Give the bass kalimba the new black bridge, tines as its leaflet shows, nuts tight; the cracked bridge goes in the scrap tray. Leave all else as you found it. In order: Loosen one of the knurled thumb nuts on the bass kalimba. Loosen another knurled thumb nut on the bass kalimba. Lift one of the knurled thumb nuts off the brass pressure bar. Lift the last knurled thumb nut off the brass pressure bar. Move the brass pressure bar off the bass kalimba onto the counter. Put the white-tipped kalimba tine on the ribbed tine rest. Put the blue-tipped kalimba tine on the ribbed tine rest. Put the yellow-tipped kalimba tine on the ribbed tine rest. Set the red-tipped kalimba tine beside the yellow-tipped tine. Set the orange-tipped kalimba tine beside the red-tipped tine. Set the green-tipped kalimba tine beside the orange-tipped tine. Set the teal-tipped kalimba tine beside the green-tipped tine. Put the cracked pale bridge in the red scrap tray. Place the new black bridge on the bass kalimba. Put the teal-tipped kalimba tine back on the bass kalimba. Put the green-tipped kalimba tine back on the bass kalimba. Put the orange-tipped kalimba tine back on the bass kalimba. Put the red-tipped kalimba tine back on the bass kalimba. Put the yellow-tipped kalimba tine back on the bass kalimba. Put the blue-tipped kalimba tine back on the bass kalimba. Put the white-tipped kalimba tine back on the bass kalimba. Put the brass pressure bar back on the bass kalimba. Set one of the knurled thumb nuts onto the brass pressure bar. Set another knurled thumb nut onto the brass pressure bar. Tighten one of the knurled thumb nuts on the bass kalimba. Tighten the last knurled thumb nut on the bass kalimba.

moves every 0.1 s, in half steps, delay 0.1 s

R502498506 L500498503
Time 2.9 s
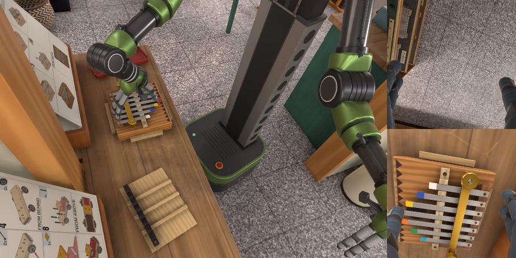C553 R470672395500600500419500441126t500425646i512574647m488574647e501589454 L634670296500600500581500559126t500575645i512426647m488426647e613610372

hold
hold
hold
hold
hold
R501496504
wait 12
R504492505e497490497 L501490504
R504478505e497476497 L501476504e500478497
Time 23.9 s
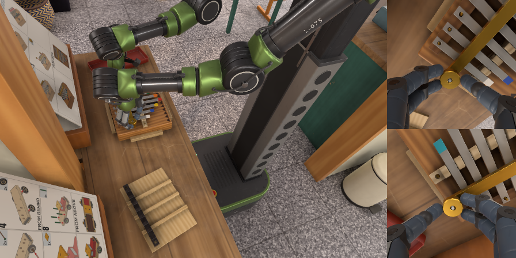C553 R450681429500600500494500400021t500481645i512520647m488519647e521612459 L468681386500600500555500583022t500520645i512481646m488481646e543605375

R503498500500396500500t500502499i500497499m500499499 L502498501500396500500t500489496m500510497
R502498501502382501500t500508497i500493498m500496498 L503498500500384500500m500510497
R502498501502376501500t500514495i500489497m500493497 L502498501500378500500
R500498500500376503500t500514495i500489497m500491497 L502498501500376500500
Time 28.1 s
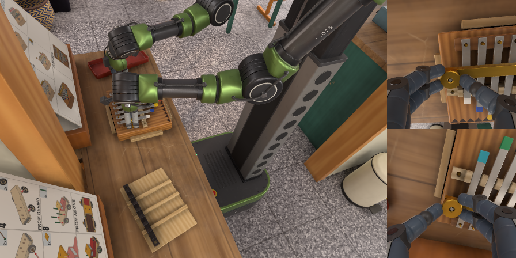C553 R450681429501600500572499430019t500481645i512517646m488516646e533617466 L467681386501600499472501596019t500519645i512483646m488483646e558613375

R500498497500376503500 L501498498500376503500
R500498497499378502500 L501498498500380503500
R500496497498394503500 L501498498500396503500
R500496497498418503500t500510497i500493498m500493498 L500498500500420503500t500491497i500507498m500507498
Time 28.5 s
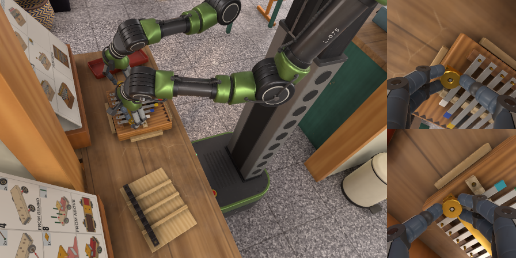C553 R450681429502600501599499490019t500481645i512517646m488516646e540619472 L467681385501600500419501558019t500519645i512483646m488483646e567616377

R500496497498466503500t500503499i500498499m500498499 L500498500500466503500t500497499i500503499m500502499
R501498498499512502500t500499500i500501500m500501500 L502498501500512503500t500501500i500499500m500499500
R500498500499560502500t500497500i500501500m500502500 L502498501500558500500t500502500i500498500m500498500
R502498501500592500500t500496500i500502500m500503500 L503498500500592500500t500503500i500497500m500497500
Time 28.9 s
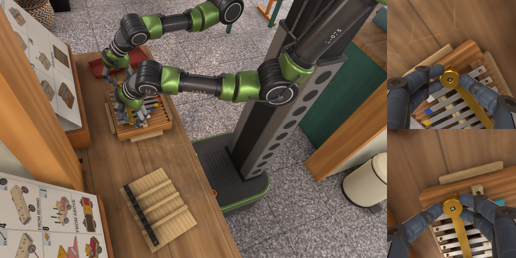C553 R450681429500600500598500519021t500480645i512519647m488518647e542619474 L467681385500600500405500532021t500519645i512482647m488481646e570617378

R502498501502612501500t500496500i500504500m500504500 L503500500500612500500t500504500i500496500m500496500
R500498503502620501500t500495500i500506500m500506500 L503498502502620501500t500506500i500494500m500495500
R500498503500624503500 L502498504502622501500t500506500
R500496503502624501500 L502496504502624501500t500503500m500497500
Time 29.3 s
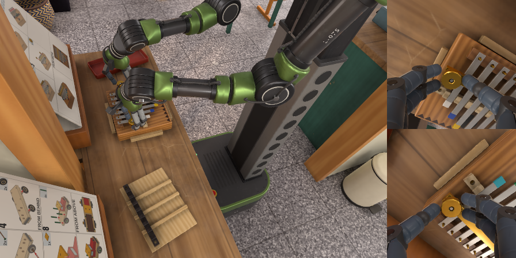C553 R450681429501600500594499467030t500475645i512522647m488522647e538618471 L468681385501600499435501576029t500524645i512477647m488478646e565616376

R502496501502624501500 L502496501503624500500
R502496501503624500500m500501500 L502496501503624500500
R502498501503624500500 L503498500501624498500
R503498502503620500500t500503501i500495500m500496500 L504498501501620498500t500497501i500505500m500504501
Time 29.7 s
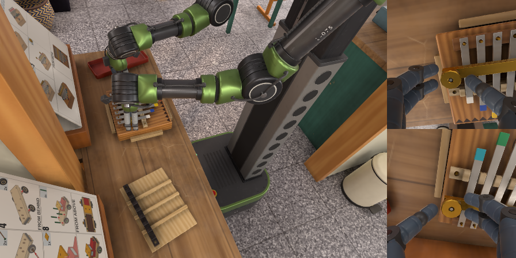C553 R450681429500600499554499416035t500473645i512525647m488525647e530616464 L468681385500600499496501600035t500527645i512474647m488475646e554611375

R503498502503604500500t500511501i500488500m500488500 L504498501501604498500t500489501i500512500m500511501
R503496502503580500500t500511500 L503496502501580498500t500489500m500511500
R503496502501534498500t500506500i500494500m500495500 L503496502501534498500t500497499i500503499m500503499
R503496500500488500500t500503498i500497498m500499499 L503496502500488500500t500494497i500505498m500505498
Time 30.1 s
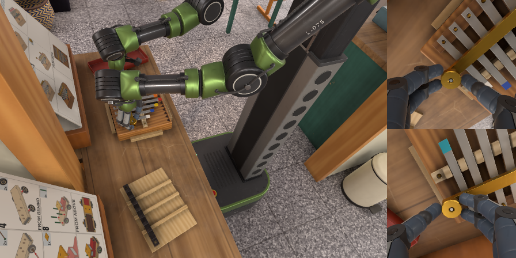C553 R450681429500600500494500400021t500480646i512518648m488517647e521612459 L468681386500600500555500583021t500520646i512482647m488482648e542605375

R503498500500442500500t500508497i500493497m500495498 L502496501500442500500t500490495i500508496m500508496
R503498500500408500500t500513495i500489496m500491497 L503496500500408500500t500491497i500507497m500508497
R501496498500388500500t500514495i500488496m500490497 L503496500500388500500i500507498m500508497
R500496500500380500500 L502496501500380500500
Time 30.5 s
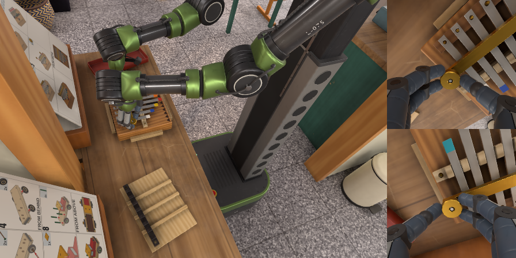C553 R450681429500600500515500401019t500480646i512517647m488516647e524613460 L468681386500600500536500593019t500519644i512483646m488482647e546607375

R500496500500376500500t500514495 L502496501500378500500t500491497i500507498m500509497
R500496500500376503500 L500496500502376501500t500489496i500509497m500510496
R501496498500376503500 L500496500500376503500
R501496498500376503500 L502496501500376503500
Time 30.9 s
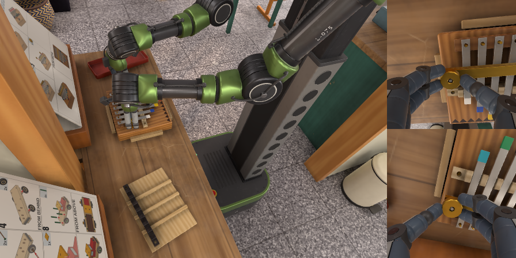C553 R450681429501600500572499431019t500481645i512517647m488516647e533617466 L467681385501600499473501596019t500519645i512483646m488482646e557613375

R501496498499376502500 L502496501500376503500m500510497
R501496498499380502500 L500496500500378503500
R500496500498396503500 L500496500500394503500
R500496500498420503500t500510497i500491497m500494498 L499496502499418504500t500492498i500506498m500508498
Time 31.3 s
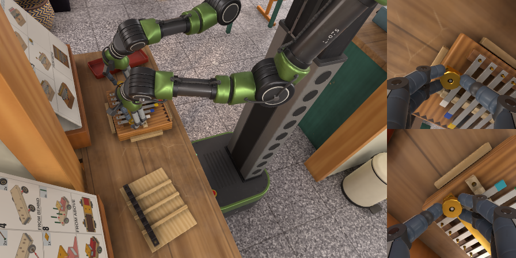C553 R450681428502600501600498498019t500481645i512517647m488516647e541619473 L467681385502600500415501552019t500519644i512484646m488482646e569617377

R500496500498466503500t500503499i500497499m500498499 L499496502499464504500t500497499i500502499m500503499
R500496500499512502500t500499500i500501500m500501500 L500496503500510503500t500501500i500499500m500499500
R500498500500558500500t500497500i500502500m500502500 L502496501499558502500t500502500i500498500m500498500
R502498501500592500500t500496500i500503500m500503500 L502498501500592500500t500504500i500497500m500497500
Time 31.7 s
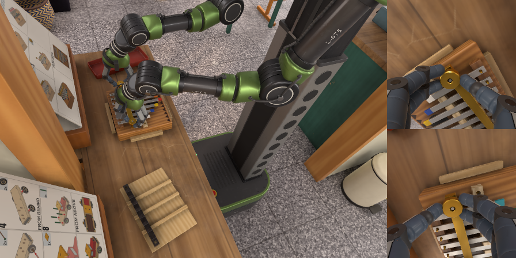C553 R450681428500600500598500519021t500480646i512519647m488517647e542619474 L467681385500600500405500532021t500520645i512482647m488481647e570617378

R502498501502610501500t500496500i500504500m500503500 L502498501500612500500t500504500i500497500m500496500
R500498503502620501500t500494500i500507500m500507500 L502498501502620501500t500506500i500494500m500495500
R500498503502622501500t500497500i500505500 L502496501502622501500t500503501
R500498503502624501500t500498500i500503499 L503498502502624501500
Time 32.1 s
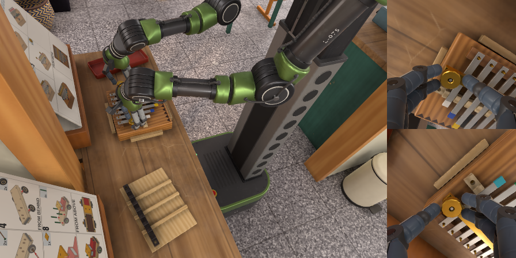C553 R450681429501600499595499467030t500475646i512523647m488521647e538618471 L468681385501600499435501576029t500524645i512478647m488477647e565615376

R503498502502624501500 L503498502502624501500
R503498502502624501500 L503498502503624500500
R503498502503624500500 L502496501501624498500t500501500
R503496502503620500500t500505500i500496500m500495500 L502496501501620498500t500495500i500504500m500505500
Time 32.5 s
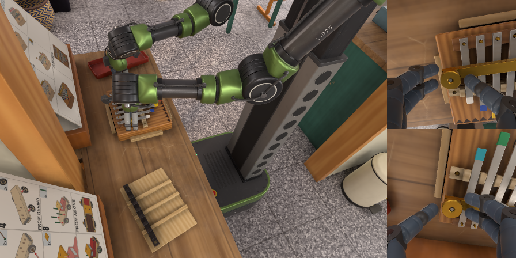C553 R450681429500600499554499416035t500474646i512526647m488526647e530616464 L468681386499600499496501600034t500526646i512475647m488475647e554611375

R502496501503606500500t500512500i500488500m500488500 L503496502501604498500t500489500i500512500m500511500
R503496502501584498500 L504496501501584498500t500496499i500503499m500503499
R503498502501554498500t500503499i500498500m500497499 L504496501501554498500t500497500i500502500m500503500
Rt500505497i500498498m500497498 Lt500497499i500501500m500502499
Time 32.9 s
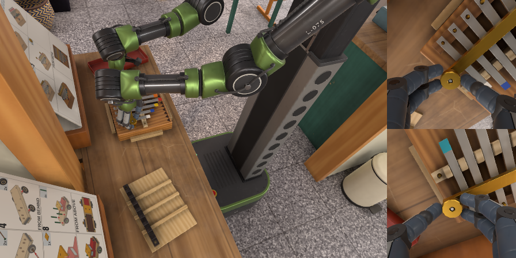C553 R450681429499600500497500400021t500480646i512519647m488518647e522612459 L468681386500600500552500585022t500520646i512481647m488481647e544606375

R503498500t500510495i500494497m500493496 Lt500492498i500506499m500507499
Rt500511495i500492496m500491496 Lt500488496i500510498m500510497
Rt500508497i500494498m500492497 Lt500486495i500511497m500512496
Rm500493498 Lt500490497i500506498m500509497
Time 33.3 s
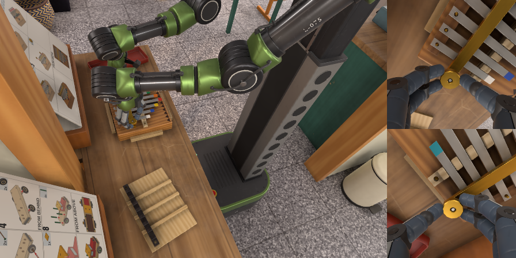C553 R450681429500600500485500401020t500482645i512519646m488518646e520611459 L468681386500600501563500578020t500519645i512482646m488481647e541604375

L503498500
Rt500508498
R501494498
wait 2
R501494498500482500500 L503498500500482500500
R501494498500460500500 L503498500500460500500
R501494498500428500500 L502498501500428500500
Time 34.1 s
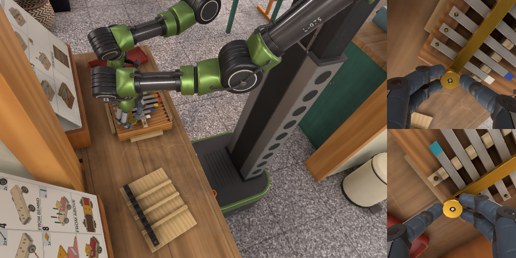C553 R450681429500600500486500401020t500481645i512518646m488518646e520611458 L468681386500600500561500579019t500519646i512483646m488482647e541604375

R501494498499404502500 L502498501499404502500
R503496500499388502500t500509497 L502498501499386502500
R503496500499380502500t500511496i500494498m500492497 L502498501500380500500
R503496500502376501500t500512495i500493498m500491497 L502498501502376501500
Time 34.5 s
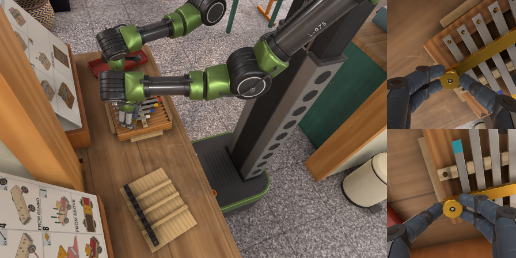C553 R450681429500600499538499407020t500481645i512518646m488517646e528615463 L468681386500600499513501599019t500518645i512483646m488482647e552610375

R501496498502376501500t500513495i500492498 L500498500502376501500t500490496i500506498
R501496498500376503500 L502498501502376501500t500489496i500507498m500511497
R502494497499376502500 L502498501500376503500t500488495i500508497m500512496
R504494498499374502500 L503498500500378503500t500487495i500509497
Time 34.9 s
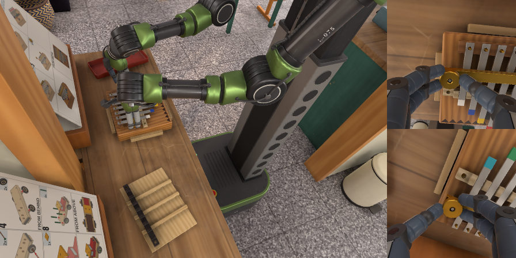C553 R450681429501600500582499443019t500481645i512518646m488517646e535617468 L467681385501600500456501590019t500518645i512483646m488481647e561614375

R504496498499378502500 L503498500500380503500t500488495
R501496498498394503500 L502498501500396503500
R501496498498420503500t500509497i500494498m500493498 L502498501500420503500t500491497i500507498m500510497
R501494498498464503500t500503499i500498499m500498499 L502498501500466503500t500497499i500502499m500503499
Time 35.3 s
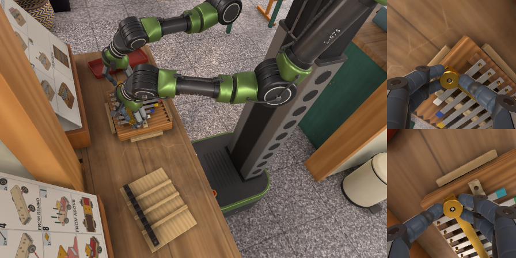C553 R450681428501600501599499511019t500481645i512518646m488517646e542619474 L467681385501600500408501540018t500518645i512483646m488481647e570617378

R501496498499510502500t500499500i500501500m500501500 L502498501499510502500t500501500i500499500m500499500
R502496501499558502500t500498500i500502500m500502500 L503498502500558500500t500502500i500498500m500498500
R502498501500592500500t500496500i500503500m500503500 L503500502498592499500t500503500i500497500m500497500
R503498502500612500500t500496500i500504500m500504500 L503500502500612500500t500504500i500496500m500496500
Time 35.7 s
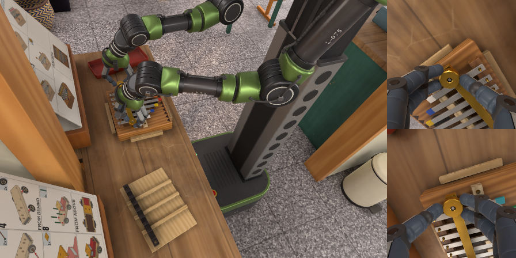C553 R450680428500600500599500512023t500480645i512520646m488519647e542619474 L467680385500600500408500539022t500520645i512481647m488480647e570617378

R500498503500620500500t500494500i500505500m500505500 L503500502502620501500t500507500i500494500m500495500
R500498503500624503500m500504500 L502496501502624501500t500505500i500496500
R500498503502624501500 L503496502502624501500
R503498502502624501500t500499500 L502496501503624500500i500499500
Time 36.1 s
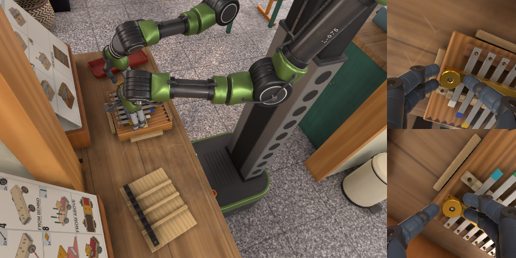C553 R450680429501600499588499453033t500474645i512524646m488524647e537618469 L468681386500600499447501585033t500526645i512475647m488475647e563615376

R503498502503624500500m500501500 L503498502503624500500
R503498502503624500500 L504498501501624498500
R502496501503620500500t500504500i500496500m500495500 L504498501501620498500t500496500i500505500m500505499
R503496502503604500500t500512500i500488500m500488500 L504496501501604498500t500488500i500512500m500512499
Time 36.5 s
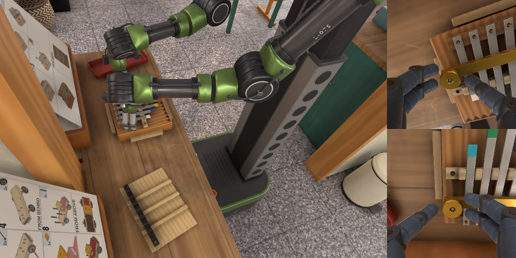C553 R450681429500600499531499405035t500473645i512525646m488525647e525614461 L468681385500600500520500598035t500526645i512475647m488474647e548609375

R503496502501580498500 L504496501501580498500t500497499i500503499m500504499
R503498502501534498500t500503499i500497499m500497499 L504496501501536498500t500498500i500503500m500502500
R502498501500488500500t500506497i500495498m500495497 L504496501500488500500t500497499i500503499m500501499
R502498501500442500500t500511495i500492496m500491496 L502498501500442500500t500491498i500508498m500506498
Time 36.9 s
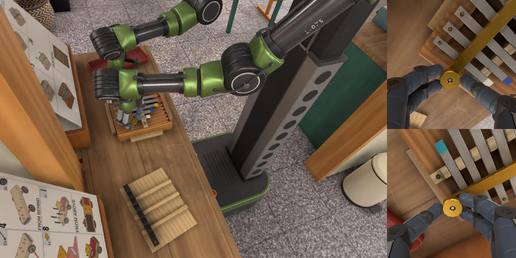C553 R450680429500600500493500400021t500480646i512518647m488518648e521612459 L468681385500600500556500583024t500521645i512480647m488480646e543605375

R503498500500408500500i500490497 L502498501500408500500t500487496i500511497m500510497
R503496500500388500500t500511496m500491497 L502498501500388500500t500487495i500511496m500511497
R503496500500380500500i500490497 L502498501500380500500t500489496i500509497m500509498
R502496501500378500500 L502498501500378500500t500488496i500510497
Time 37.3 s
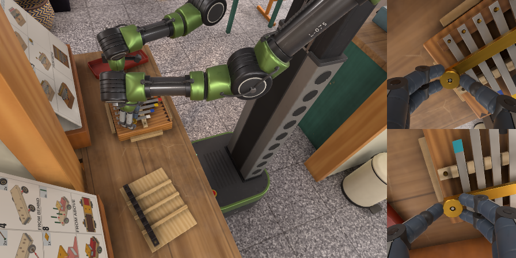C553 R450681429500600500531500405019t500481645i512518646m488517646e526614462 L468681386500600500521500598019t500519645i512483646m488482646e549609374

R502496501500376503500 L502498501502376501500m500509497
R502496501500376503500 L502498501500376503500
R503496500500374503500 L503498500500376503500
R503496500499376502500 L503498500500376503500
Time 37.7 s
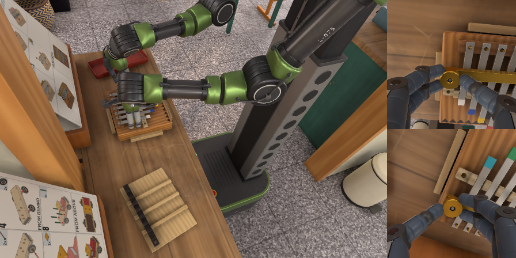C553 R450681429501600500587499451019t500481645i512518646m488517646e537618470 L468681385501600500449501586019t500518645i512483646m488482646e564615376

R501496498499378502500 L501498498500380503500
R500496500498394503500 L500498500500396503500
R500496500498418503500t500508497i500493497m500494498 L500498500500420503500t500491497i500507498m500506498
R500496500498464503500t500503499i500498499m500498499 L502498501499464502500t500497499i500502499m500502499
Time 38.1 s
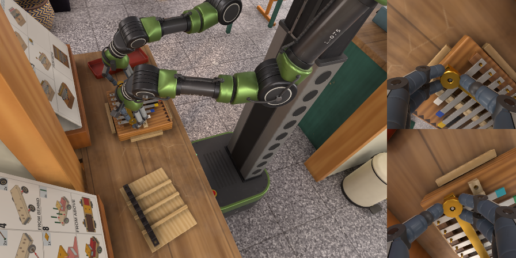C553 R450681428502600501600498505019t500481645i512518646m488517646e541619473 L468681385501600500411501545019t500519645i512483647m488482646e569617377

R499496502499510502500t500499500i500501500m500501500 L502498501499510502500t500501500i500499500m500499500
R500496503499558502500t500498500i500502500m500502500 L502498501499558502500t500502500i500498500m500498500
R500498503500592500500t500496500i500503500m500503500 L502498501499592502500t500503500i500497500m500497500
R502498501500612500500t500496500i500504500m500503500 L502498501500612500500t500504500i500496500m500496500
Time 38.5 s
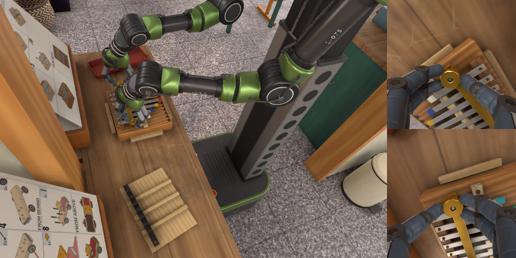C553 R450680428501600500599499512022t500480645i512520646m488519647e542619474 L468681385500600500408500539022t500520645i512481647m488481646e570617378

R500498500502620501500t500494500i500505500m500505500 L502498501502620501500t500506500i500494500m500495500
R500498500500622503500t500496500m500505500 L502498501502622501500t500504500
R500498500503624502500t500498501 L502498501502624501500i500497500m500497500
R502498501502624501500 L503498502503624500500
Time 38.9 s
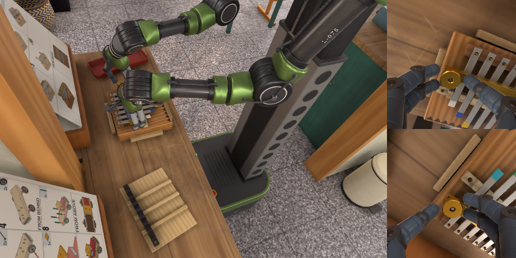C553 R450680429501600499588499452033t500474645i512524646m488524646e537618469 L468681385500600499447501585033t500526645i512476647m488476646e563615376

R503496502502624501500 L503496502503624500500
R503496502503624500500 L503496502501624498500
R503496502501620498500t500504500i500496500m500496500 L503496502501620498500t500496500i500505499m500504500
R503496502501604498500t500512500i500488500m500488500 L503496502501604498500t500489500i500512499m500511500
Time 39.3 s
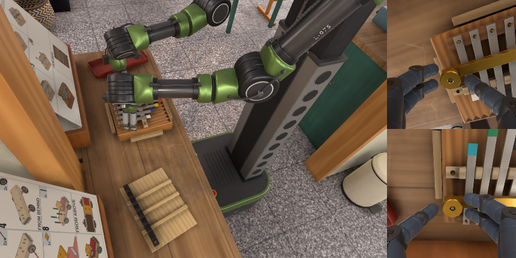C553 R450680429500600499539499408034t500474646i512525646m488525646e528615463 L468681385500600500512500599034t500526645i512475647m488475646e552610374

R503498502501580498500t500504499i500498500m500498500 L504496501501580498500t500489500i500511500m500511500
R503498502501534498500t500503500i500498500m500498500 L504498501501536498500t500497499i500503499m500502499
R503498500501488498500t500503499i500498499m500499499 L503498500500490500500t500495497i500504498m500504498
R503498500500442500500t500508498i500493499m500493499 L502498501500442500500t500490495i500508497m500507497
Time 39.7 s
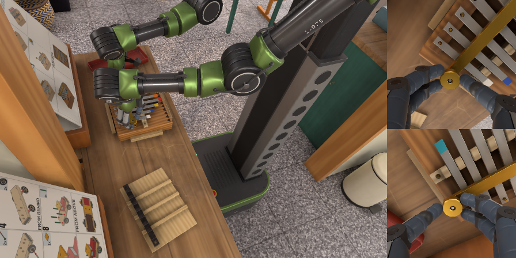C553 R450680429500600500492500400024t500480646i512521647m488520647e521612459 L468681385500600500556500583021t500519646i512482647m488481647e543605375

R501498498500408500500t500513496i500489497m500490497 L502498501500408500500t500489496i500508497m500508497
R501498498499388502500t500514495i500488497m500490497 L502496501500388500500t500489496i500509497m500509497
R500498500500380500500t500512496i500491497m500493498 L502496501500380500500m500509497
R500498500500378503500t500513495i500490497m500492498 L500496500502376501500
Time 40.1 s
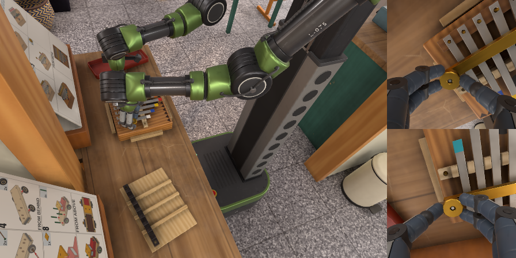C553 R450680429501600499538499408019t500482645i512518647m488517646e528615463 L468681386500600499513501599019t500518644i512483646m488481646e552610375

R500498500500376503500 L500496500502376501500
R501498498500376503500t500513495m500491497 L500496500502374501500
R501498498499376502500t500512496i500491497m500492497 L502496501500376503500
R501498498499376502500t500513495i500489496m500491497 L503496500500376503500
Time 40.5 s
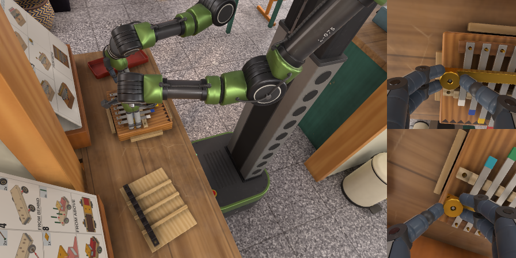C553 R450680429501600500583499444019t500482645i512519647m488517646e535617468 L468681385501600500457501590019t500518644i512483646m488482646e561614375

R503496500499380502500 L503496500500378503500
R502496501498396503500 L502496501500394503500
R502496501498416503500 L502496501500416503500
R500496500498446503500 L502496501499446504500
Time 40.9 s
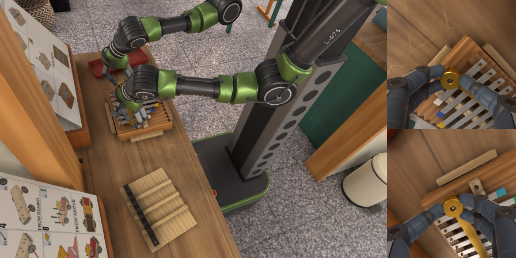C553 R450680428501600501600498506019t500482645i512519647m488517646e541619473 L468681385501600500411501545019t500518644i512483646m488482646e569617377

hold
hold
Rt500511496i500490497
Rt500512495
